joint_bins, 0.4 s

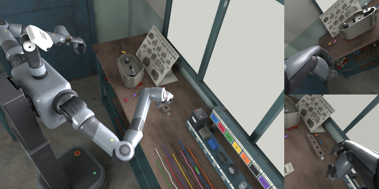R joints 7 68 -8 117 56 -65 27, 561 -361 194, 0 2 -100, 99 11 0, 16, tips 18 24 107, 26 69 109, 6 44 75, -13 40 66. L joints -32 103 10 123 70 -30 33, 499 400 173, 1 -1 -100, -98 17 -1, 22, tips 17 -27 124, 25 -66 124, 6 -66 125, -13 -40 66. Torso joints 687. Base. Camera -209 -885 1303, 49 45 -75, 71 -70 5

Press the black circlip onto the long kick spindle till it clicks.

111 136 147 121 150 137 96 42 128 128 128 128 128 128 128 128 128 128 128 128 128 128 128 128 128 128 128 61 128 128 128 128 128 128 128 128 128 128 128 128 128 128 128 128
